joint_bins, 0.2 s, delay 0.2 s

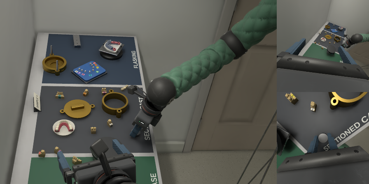R joints 11 27 -41 111 11 -95 74, 610 -154 20, 26 -14 -96, -50 -87 0, 31. L joints 21 31 -13 103 -89 69 -53, 783 193 326, 26 -90 -35, -96 -27 -2, 110. Torso joints 944. Camera 813 713 948, -16 -74 -65, -99 12 11

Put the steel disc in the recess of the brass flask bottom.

131 128 132 138 132 116 126 49 128 128 128 128 128 128 128 255 128
